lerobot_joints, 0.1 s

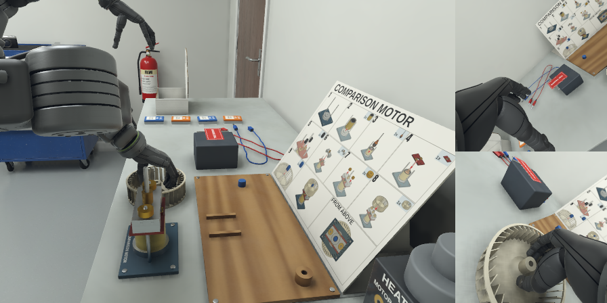R joints 94 -1 -114 101 49 -66 99, 442 132 878, 0 0 -100, 94 33 0, 35, tips 13 15 104, 18 63 105, 4 63 105, -11 64 102, -23 65 92. L joints 43 115 -20 118 107 -67 19, 383 421 1169, 0 0 -100, -100 0 0, 81, tips 13 10 103, 18 -89 104, 3 -90 105, -11 -90 102, -24 -88 86. Torso joints 705. Base. Camera 487 -562 1266, 16 90 -40, 99 -16 4
{"right_j1.pos": 93.9, "right_j2.pos": -0.5, "right_j3.pos": -113.6, "right_j4.pos": 101.4, "right_j5.pos": 48.6, "right_j6.pos": -66.2, "right_j7.pos": 99.0, "right_grip.pos": 44, "right_thumb_x.pos": 12.6, "right_thumb_y.pos": 15.2, "right_thumb_z.pos": 104.3, "right_index_x.pos": 17.8, "right_index_y.pos": 63.2, "right_index_z.pos": 105.1, "right_middle_x.pos": 3.8, "right_middle_y.pos": 63.2, "right_middle_z.pos": 104.8, "right_ring_x.pos": -10.8, "right_ring_y.pos": 63.9, "right_ring_z.pos": 101.7, "right_little_x.pos": -23.0, "right_little_y.pos": 65.4, "right_little_z.pos": 92.2, "left_j1.pos": 42.9, "left_j2.pos": 114.9, "left_j3.pos": -20.4, "left_j4.pos": 118.1, "left_j5.pos": 106.9, "left_j6.pos": -67.1, "left_j7.pos": 18.9, "left_grip.pos": 100, "left_thumb_x.pos": 12.6, "left_thumb_y.pos": 10.4, "left_thumb_z.pos": 103.3, "left_index_x.pos": 17.7, "left_index_y.pos": -89.1, "left_index_z.pos": 104.2, "left_middle_x.pos": 3.3, "left_middle_y.pos": -89.6, "left_middle_z.pos": 105.2, "left_ring_x.pos": -10.6, "left_ring_y.pos": -90.1, "left_ring_z.pos": 102.1, "left_little_x.pos": -23.7, "left_little_y.pos": -87.9, "left_little_z.pos": 85.7, "t1.pos": 704.8, "forward.pos": 0.0, "left.pos": 0.0, "turn_left.pos": 0.0}

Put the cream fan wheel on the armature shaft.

{"right_j1.pos": 93.9, "right_j2.pos": -0.5, "right_j3.pos": -113.6, "right_j4.pos": 101.4, "right_j5.pos": 48.7, "right_j6.pos": -66.2, "right_j7.pos": 98.9, "right_grip.pos": 37, "right_thumb_x.pos": 12.6, "right_thumb_y.pos": 20.2, "right_thumb_z.pos": 104.3, "right_index_x.pos": 17.8, "right_index_y.pos": 59.1, "right_index_z.pos": 105.1, "right_middle_x.pos": 3.8, "right_middle_y.pos": 59.2, "right_middle_z.pos": 104.8, "right_ring_x.pos": -10.8, "right_ring_y.pos": 58.9, "right_ring_z.pos": 101.7, "right_little_x.pos": -23.0, "right_little_y.pos": 62.4, "right_little_z.pos": 92.2, "left_j1.pos": 42.8, "left_j2.pos": 114.9, "left_j3.pos": -20.3, "left_j4.pos": 118.1, "left_j5.pos": 106.9, "left_j6.pos": -67.1, "left_j7.pos": 18.9, "left_grip.pos": 100, "left_thumb_x.pos": 12.6, "left_thumb_y.pos": 10.4, "left_thumb_z.pos": 103.3, "left_index_x.pos": 17.7, "left_index_y.pos": -89.1, "left_index_z.pos": 104.2, "left_middle_x.pos": 3.3, "left_middle_y.pos": -89.6, "left_middle_z.pos": 105.2, "left_ring_x.pos": -10.6, "left_ring_y.pos": -90.1, "left_ring_z.pos": 102.1, "left_little_x.pos": -23.7, "left_little_y.pos": -87.9, "left_little_z.pos": 85.7, "t1.pos": 704.8, "forward.pos": -0.2, "left.pos": 0.0, "turn_left.pos": 0.0}
